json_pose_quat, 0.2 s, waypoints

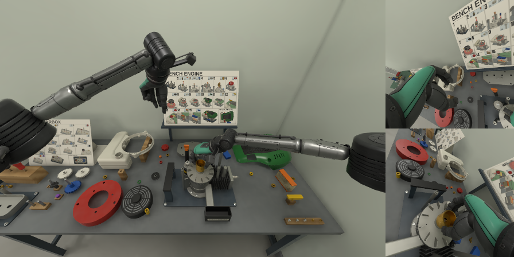R 491 -35 197, -1 -1 -100, 56 83 -1, 38, tips 14 19 124, 24 71 125, 6 73 126, -10 40 59, -21 40 53. L 545 125 471, 1 0 -100, -83 -56 -1, 41, tips 15 -19 124, 24 -75 125, 6 -75 125, -10 -40 66, -22 -39 59. Base. Head 0 35. Camera 96 1 700, 80 0 -59, 0 -100 0
{"right": {"position": [0.491, -0.035, 0.197], "rotation": [0.005, -0.292, -0.956, 0.005], "gripper": 0.038, "thumb": [0.014, 0.019, 0.124], "index": [0.024, 0.071, 0.125], "middle": [0.006, 0.073, 0.126], "ring": [-0.010, 0.040, 0.059], "little": [-0.021, 0.040, 0.053]}, "left": {"position": [0.545, 0.125, 0.471], "rotation": [0.002, -0.883, 0.470, -0.007], "gripper": 0.041, "thumb": [0.015, -0.019, 0.124], "index": [0.024, -0.075, 0.125], "middle": [0.006, -0.075, 0.125], "ring": [-0.010, -0.040, 0.066], "little": [-0.022, -0.039, 0.059]}, "base": [0.000, 0.000, 0.000], "head": [0.001, 0.619]}

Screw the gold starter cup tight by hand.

{"right": {"position": [0.491, -0.037, 0.196], "rotation": [0.005, -0.446, -0.895, 0.004], "gripper": 0.023, "thumb": [0.017, 0.044, 0.117], "index": [0.022, 0.058, 0.122], "middle": [0.005, 0.057, 0.121], "ring": [-0.010, 0.041, 0.056], "little": [-0.021, 0.041, 0.051]}, "left": {"position": [0.545, 0.124, 0.471], "rotation": [0.003, -0.883, 0.470, -0.007], "thumb": [0.015, -0.019, 0.125], "little": [-0.021, -0.039, 0.059]}, "head": [0.002, 0.619]}
